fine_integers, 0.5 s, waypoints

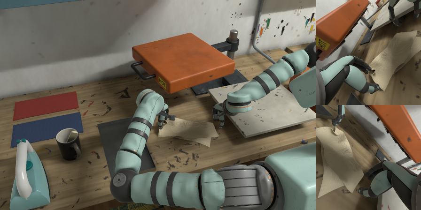R 492 60 61, 2 0 -100, 100 -8 2, 32, tips 12 17 104, 18 61 105, 3 62 105. L 557 267 69, 4 -3 -100, -81 58 -5, 40, tips 13 -13 105, 18 -65 106, 3 -66 106. Camera -271 556 832, 75 -24 -61, -32 -95 -1
49197,5983,6071,23031,21210,167,3244,1243,1674,10430,1763,6149,10547,293,6207,10512,55667,26733,6896,-14320,27730,-693,4009,1255,-1265,10461,1791,-6512,10568,321,-6554,10567

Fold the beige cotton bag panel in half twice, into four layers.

49154,5957,6114,23029,21211,171,3685,1243,1474,10430,1763,6449,10547,393,6407,10512,55200,27079,6775,-10461,29410,-1635,2750,1267,-1859,10467,1789,-5996,10570,324,-5936,10569
